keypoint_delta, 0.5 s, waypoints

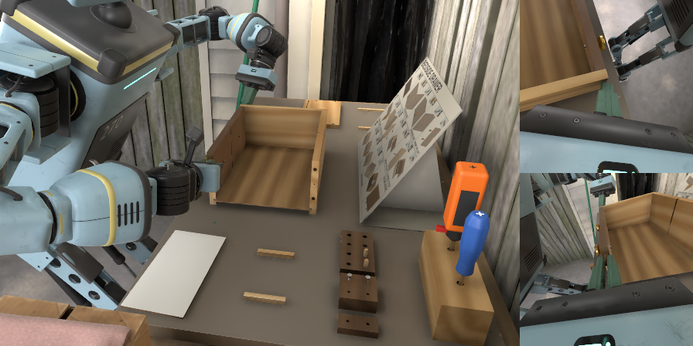R -113 413 829, 18 25 95, 98 0 -19, 6. L -46 415 1190, -37 80 -47, -78 0 62, 0. Base. Camera 551, 0 46 89, 100 0 0

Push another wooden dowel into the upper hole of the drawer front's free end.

R501501502483500503513500498 L500500500500500499500500499 B500500500
